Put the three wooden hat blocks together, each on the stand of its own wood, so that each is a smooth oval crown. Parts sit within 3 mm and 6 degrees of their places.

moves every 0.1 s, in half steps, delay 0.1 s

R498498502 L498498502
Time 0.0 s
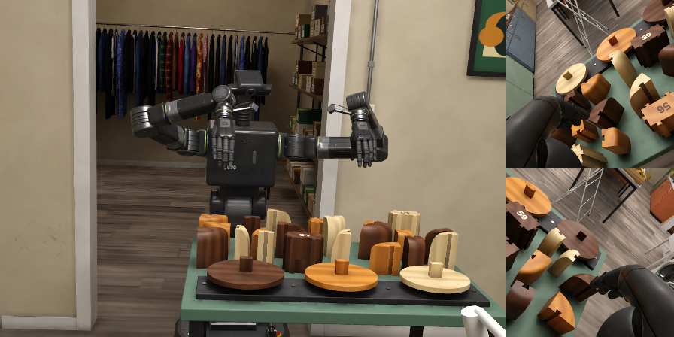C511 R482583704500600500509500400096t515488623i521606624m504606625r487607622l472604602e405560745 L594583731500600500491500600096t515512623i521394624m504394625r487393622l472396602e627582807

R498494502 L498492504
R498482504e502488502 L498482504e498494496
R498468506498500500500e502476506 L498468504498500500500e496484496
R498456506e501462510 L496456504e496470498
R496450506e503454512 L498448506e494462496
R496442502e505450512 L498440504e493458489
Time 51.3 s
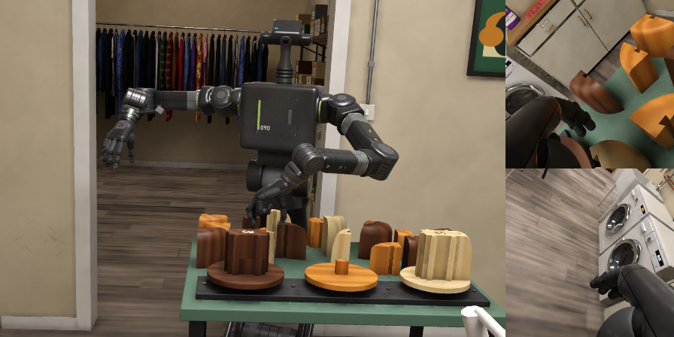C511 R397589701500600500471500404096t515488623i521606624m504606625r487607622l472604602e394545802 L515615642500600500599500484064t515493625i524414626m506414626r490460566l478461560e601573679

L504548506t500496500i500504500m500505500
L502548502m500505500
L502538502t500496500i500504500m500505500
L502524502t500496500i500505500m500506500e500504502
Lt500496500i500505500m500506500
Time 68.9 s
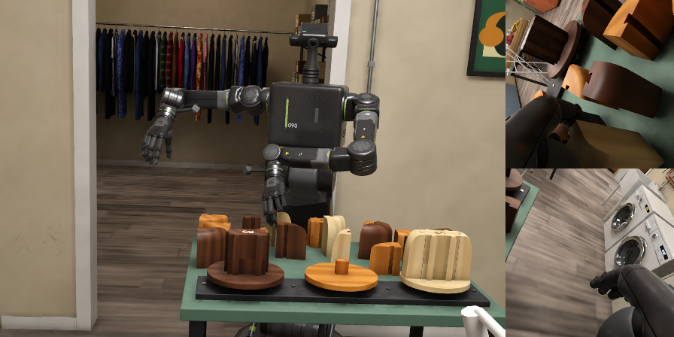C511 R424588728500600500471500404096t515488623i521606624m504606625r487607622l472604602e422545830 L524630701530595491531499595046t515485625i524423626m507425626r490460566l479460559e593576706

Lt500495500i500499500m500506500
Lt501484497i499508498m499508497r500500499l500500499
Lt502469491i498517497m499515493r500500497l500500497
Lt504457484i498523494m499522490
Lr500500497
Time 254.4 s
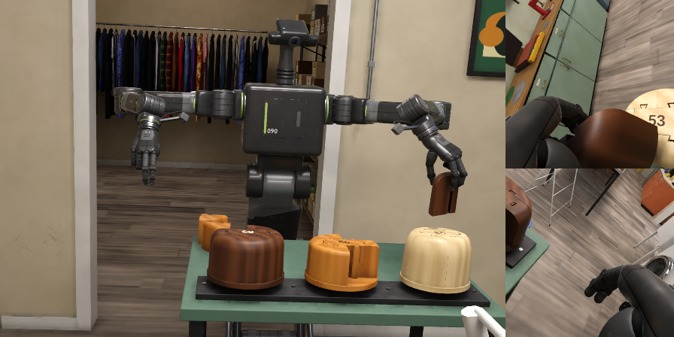C511 R428588649500600500505500400070t515504624i524589625m506589625r490541566l478539559e391542744 L634578627516598513432501573046t515485625i524425625m506422625r490457556l478458551e651538711

L464520407500476500500e406496413
L475526434498482500500e428506441
L486528465
L497520488498496498500
L504510498
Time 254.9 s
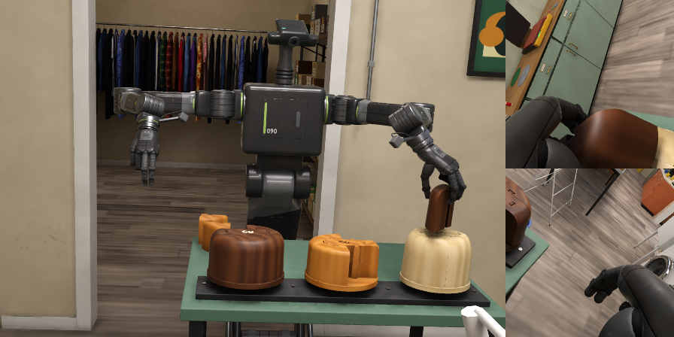C511 R428588649500600500505500400070t515504624i524589625m506589625r490541566l478539559e391542744 L626583610514598516422501562046t515485625i524425625m506422625r490457556l478458551e631539692

L504502502498500500500
hold
L502496502
B499500498
B497498491
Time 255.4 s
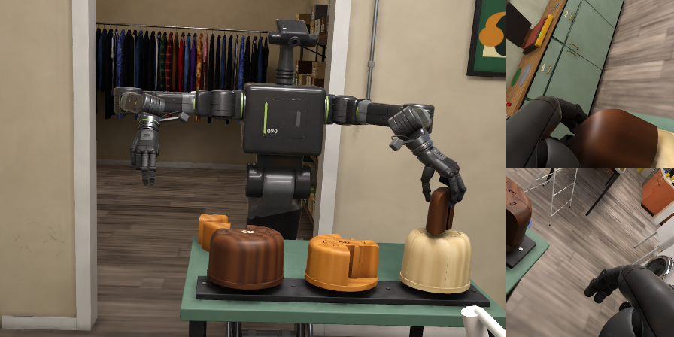C511 R428588649500600500505500400070t515504624i524589625m506589625r490541566l478539559e391542744 L627585609514598516422502562046t515485625i524425625m506422625r490457556l478458551e630540691

B494494479
B490490466
B485488454
B481485443
B478483434
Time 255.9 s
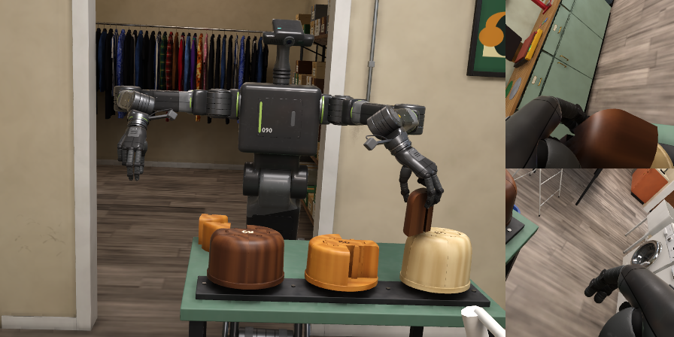C511 R413588665500600501494501400070t515504624i524589625m506589625r490541566l478539559e387542760 L606585604516598514429501570046t515485625i524425625m506422625r490457556l478458551e621540687

B477481428
B475480422
B473479419
B473479417
B473480419
